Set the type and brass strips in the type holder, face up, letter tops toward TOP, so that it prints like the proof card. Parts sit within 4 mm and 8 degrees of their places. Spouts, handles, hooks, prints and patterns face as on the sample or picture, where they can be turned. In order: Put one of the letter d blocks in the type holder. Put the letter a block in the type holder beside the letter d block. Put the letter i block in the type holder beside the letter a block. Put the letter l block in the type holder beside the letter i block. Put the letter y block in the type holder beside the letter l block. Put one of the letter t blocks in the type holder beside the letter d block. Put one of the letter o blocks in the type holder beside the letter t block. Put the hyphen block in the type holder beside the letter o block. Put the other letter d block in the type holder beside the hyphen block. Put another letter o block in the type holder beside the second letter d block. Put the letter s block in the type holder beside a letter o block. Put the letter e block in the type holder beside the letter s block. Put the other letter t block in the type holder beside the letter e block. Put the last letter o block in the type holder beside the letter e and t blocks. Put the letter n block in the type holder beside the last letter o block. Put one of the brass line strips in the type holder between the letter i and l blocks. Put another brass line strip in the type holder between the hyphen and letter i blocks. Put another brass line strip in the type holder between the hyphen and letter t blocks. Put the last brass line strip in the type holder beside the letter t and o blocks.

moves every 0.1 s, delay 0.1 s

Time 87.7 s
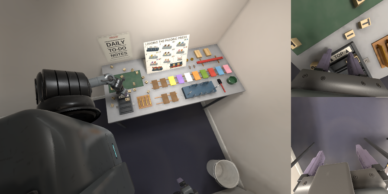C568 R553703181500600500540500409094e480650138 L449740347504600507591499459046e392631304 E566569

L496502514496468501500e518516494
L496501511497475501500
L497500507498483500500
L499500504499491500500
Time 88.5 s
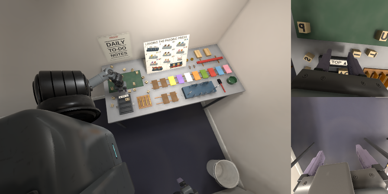C568 R553703181500600500540500409094e480650138 L447740354500600500599500514046e401639302 E566569

L503500500
L510500501
L519500501
L528499502
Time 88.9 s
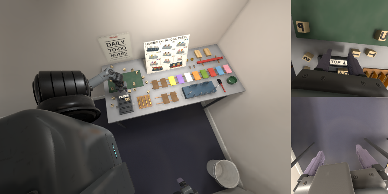C568 R553703181500600500540500409094e480650138 L449740354500600500599500515046e402639302 E566569

L529500502
L523500502
L513503500500500500490
L505510500e507504499
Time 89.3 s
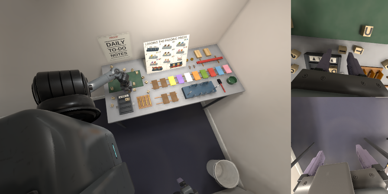C568 R553703181500600500540500409094e480650138 L460740355500600500599500514046e409642305 E566569

L500514499
L500513499
L500510501
L500507501
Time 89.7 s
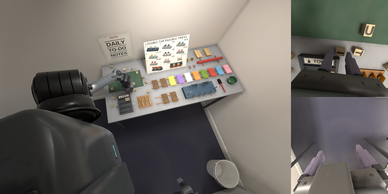C568 R553703181500600500540500409094e480650138 L461745355500600500599500515036e411643305 E566569

hold
hold
L500500500500500500478
hold
hold
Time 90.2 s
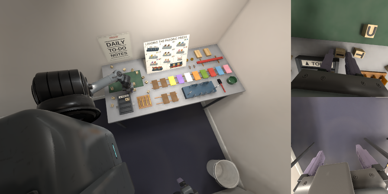C568 R553703181500600500540500409094e480650138 L461747355500600500599500514036e412644306 E566569

hold
hold
hold
hold
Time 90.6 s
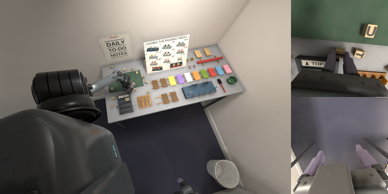C568 R553703181500600500540500409094e480650138 L461747355500600500599500514025e412644306 E566569

hold
L499491500
L499481500
L498478498500504500500
L498481495500509500500
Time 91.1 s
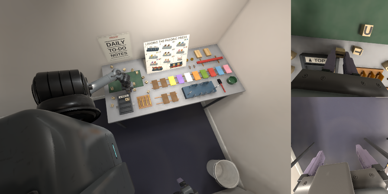C568 R553703181500600500541500409094e480650138 L461742355500600500599500514025e410643305 E566569

L495488491500517500500e488493500
L493495488500525500500e485490503
L491499483500533500500e481485507
L489499481500537500500e479482509
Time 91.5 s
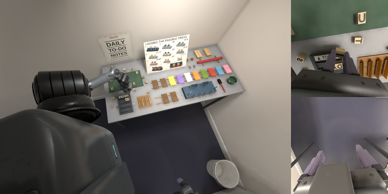C568 R553703181500600500540500409094e480650138 L458737350500600500599500483025e404640305 E566569

L488500480500538500500e479480510
L488501479500539500500e482480512
L489501480500539500500e484479513
L490501481499538500500e487480514
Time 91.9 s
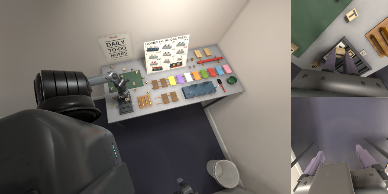C568 R553703181500600500540500409094e480650138 L453738341500600500572500430025e395631310 E566569

L490501482499534500500e490482513
L491501485500529500500e492485511
L494501489500521500500
L497501493500513500500
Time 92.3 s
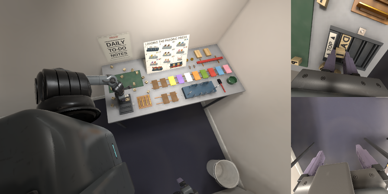C568 R553703181500600500540500409094e480650138 L449738334500600500531500405025e391623315 E566569

L499500497500506500500
hold
hold
hold
L500505500
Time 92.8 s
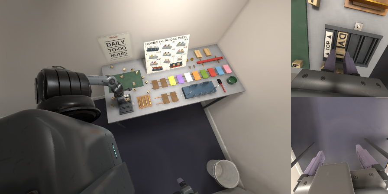C568 R553703181500600500541500409094e480650138 L449738333500600500523500403025e390621317 E566569

L500510500500500499500
L501512500
L501511501
L501509501
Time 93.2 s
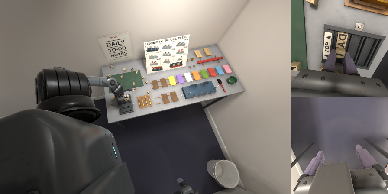C568 R553703181500600500540500409094e480650138 L449742333500600500523500403025e391623316 E566569

L501507501
L501505500
L500503500
hold
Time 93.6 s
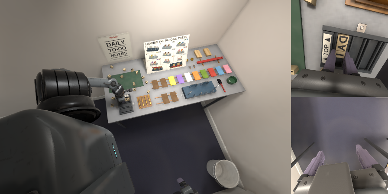C568 R553703181500600500540500409094e480650138 L449745333501600500523500403025e393625316 E566569

hold
L500500500500500500510
L500500500500500500507
hold
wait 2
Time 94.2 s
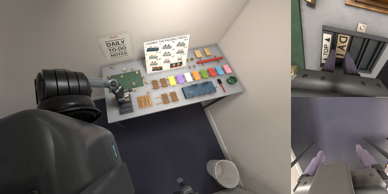C568 R553703181500600500540500409094e480650138 L449745333500600500523500403032e393625316 E566569

hold
L500499500
L500491500
L500483501500499500514e494492501
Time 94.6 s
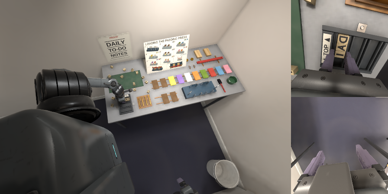C568 R553703181500600500540500409094e480650138 L449745333501600500523500403032e393625316 E566569

L498482504500495501500e493493499
L496485508499490501500e495496498
L493491515499480502500
L490497523499470503500
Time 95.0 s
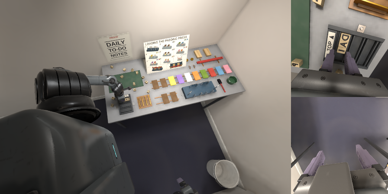C568 R553703181500600500540500409094e480650138 L448738335500600500530500405033e390622316 E566569

L487500528498463503500
L485499531497458503500e510514494
L484499533497456503500e513515496
L485499532497456502500e515513500
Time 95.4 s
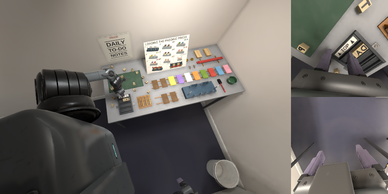C568 R553703181500600500540500409094e480650138 L443737347497600496575500434046e393627314 E566569

L486498532496456501500e516511504
L486496533496456501500e517509509
L486495533496456501500e517507512
L487495533496457500500e517503514
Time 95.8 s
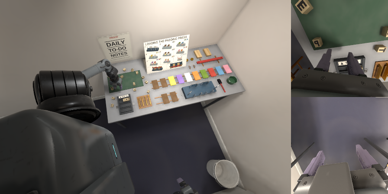C568 R553703181500600500540500409094e480650138 L436736361500599488600499497046e400631315 E566569

L487494534497457499500e516500516
L487492535497456499500e515498517
L487490535497456498500e513496517
L487489534498456497500
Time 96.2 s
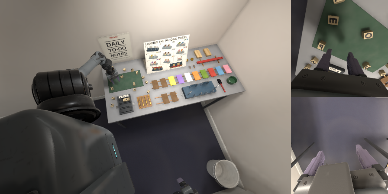C568 R553703181500600500541500409094e480650138 L431733376511598486580500560046e407632322 E566569

L487488535498456497500
L487486536498457497500
L487483538499457497500
L486482537500456497500
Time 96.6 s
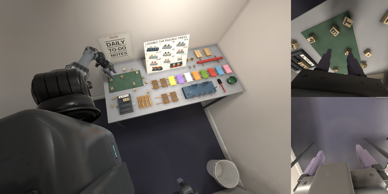C568 R553703181500600500541500409094e480650138 L425728392524597494524500597046e411628330 E566569

L485480536501456496500
L484477537502456496500e496504493
L484474538502456497500
L484474536502457497500
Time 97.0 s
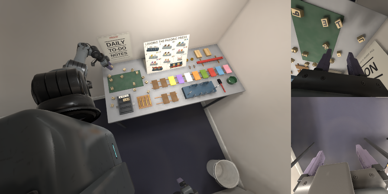C568 R553703181500600500541500409094e480650138 L419718408527595513458500591046e410627331 E566569

L485473534503461498500
L487475528503466498500
L491482519502476499500
L495489512501486500500
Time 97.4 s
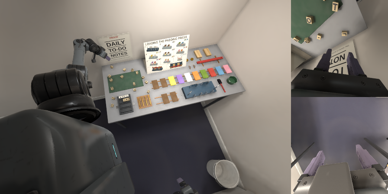C568 R553703181500600500540500409094e480650138 L412707423518594530414500551046e410630328 E566569

L498495506501494500500
L499499501
L500501499500500500500
hold
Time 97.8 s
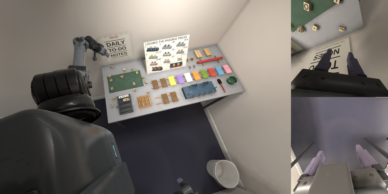C568 R553703181500600500540500409094e480650138 L411704426514593533408500540046e411630327 E566569

hold
R500504500e500504500 L500503500e502506499
R500510500e500510500 L500510500e502512499
R500516500e500517500 L500517500e500518499
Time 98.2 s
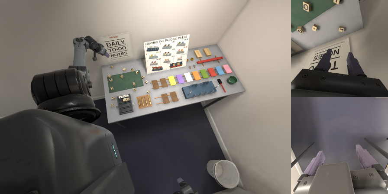C568 R553704181500600500541500409094e480650138 L411704426514593533408500540046e411630327 E566569

R500522500e499521501 L500522500e500520500
R500527500e497522505 L500526500e500521500
R500525500e497521505 L500525501e501520500
R500521500e499520502 L500522501e500520500
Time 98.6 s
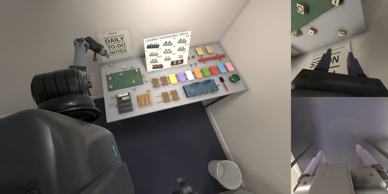C568 R553705181500600500540500409094e479649140 L411706426514593533408500540046e412629327 E566569

R500520499e500520499 L500520500e500520500
R500520500e501520499 L500520499e499521499
R500519500e501520498 L500519499e500521499
R500519500e500520499 L500520500e500521499
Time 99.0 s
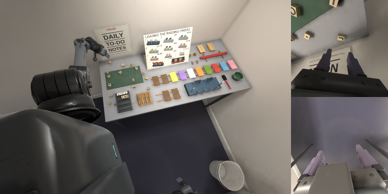C568 R553705181500600500540500409094e479649140 L411706426514593533408500540046e412629328 E566569

R500520500e500520500 L500520500e500520500
R500520500e500520500 L500519500e500520500
R500520500e500520500 L500519500e500520500
R500517500e502519497 L500517500e499520499
